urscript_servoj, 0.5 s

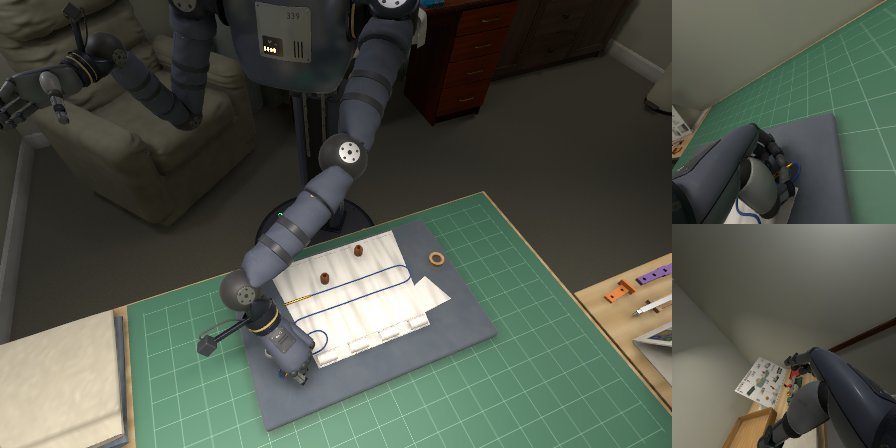R joints 8 16 20 142 11 -68 85, 511 -336 402, 89 41 -19, 43 -89 12, 96, tips 15 -12 123, 21 106 124, 4 106 125, -13 107 122, -28 104 102. L joints 62 -2 -68 25 18 -79 100, 697 179 21, 0 3 -100, -42 -91 -3, 0, tips 19 -38 107, 19 -52 108, 6 -45 64, -10 -43 57, -22 -42 51. Torso joints 736. Base. Camera 906 328 817, -59 -16 -79, -26 97 0
servoj([0.1335, 0.2828, 0.3445, 2.4846, 0.1997, -1.1844, 1.4879]) # right
rq_move(0) # right
set_thumb([0.015, -0.012, 0.123]) # right
set_index([0.021, 0.106, 0.124]) # right
set_middle([0.004, 0.106, 0.125]) # right
set_ring([-0.013, 0.107, 0.122]) # right
set_little([-0.028, 0.104, 0.102]) # right
servoj([1.0858, -0.0268, -1.1815, 0.4428, 0.3148, -1.3754, 1.7497]) # left
rq_move(255) # left
set_thumb([0.019, -0.038, 0.107]) # left
set_index([0.019, -0.052, 0.108]) # left
set_middle([0.006, -0.045, 0.064]) # left
set_ring([-0.010, -0.043, 0.057]) # left
set_little([-0.022, -0.042, 0.051]) # left
set_torso([0.736])
set_base([0.000, 0.000, 0.0000])

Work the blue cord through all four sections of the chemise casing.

servoj([0.1324, 0.2837, 0.3465, 2.4835, 0.2020, -1.1830, 1.4878]) # right
servoj([1.0184, 0.1615, -1.1935, 0.7861, 0.3217, -1.3272, 1.6020]) # left
rq_move(254) # left
set_thumb([0.020, -0.047, 0.102]) # left
set_index([0.020, -0.044, 0.103]) # left
set_ring([-0.011, -0.043, 0.057]) # left
set_little([-0.021, -0.042, 0.051]) # left
set_base([0.000, 0.000, -0.0006])
